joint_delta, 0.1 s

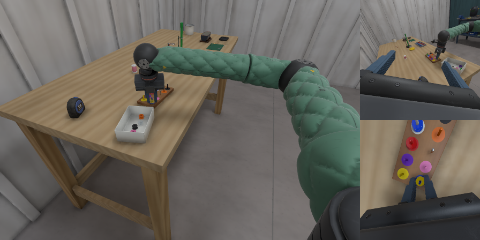R joints 83 51 -81 109 -108 92 78, 796 -266 32, 24 -10 -97, -37 -93 0, 20. L joints 50 33 -15 103 -74 66 -55, 818 184 309, 24 -97 -7, -90 -19 -40, 110. Torso joints 533. Camera 139 -42 455, 69 -38 -62, -48 -88 0

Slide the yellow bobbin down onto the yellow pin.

R502500501500502502500481
